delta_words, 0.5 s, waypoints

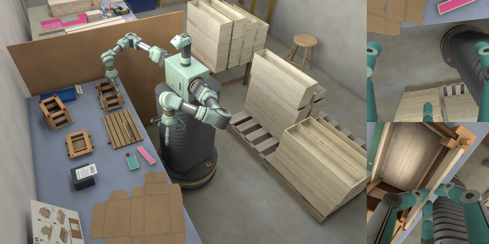R -528 1312 1680, 3 100 0, 91 -3 42, 14, tips 0 -8 145, 17 9 146, -17 9 147. L -72 1125 1020, 0 100 0, -76 0 65, 142, tips 0 82 147, 71 -41 147, -71 -41 147. Base. Camera 1444, 0 72 70, 100 0 0

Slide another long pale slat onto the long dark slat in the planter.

R down 20 close 14t500512493i496490496m504490497 L right 0 tipaway 0 B500500500
